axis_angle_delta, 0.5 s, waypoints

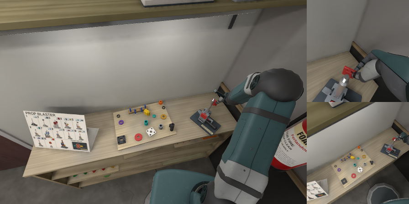R 662 -143 212, 19 26 -95, 77 -64 -2, 0, tips 15 39 124, 16 56 125, 6 44 63. Base. Head 11 51. Camera 15 187 927, 61 12 -78, 19 -98 0

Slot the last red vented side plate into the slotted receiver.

position: -1.4 1.5 -3.8; rotation: 0.00 0.00 1.00 1.0; gripper: 0.0; thumb: 0.1 1.4 -0.5; index: 0.2 -1.3 -0.5; middle: 0.0 0.0 0.0
base: 0.0 0.0 0.0
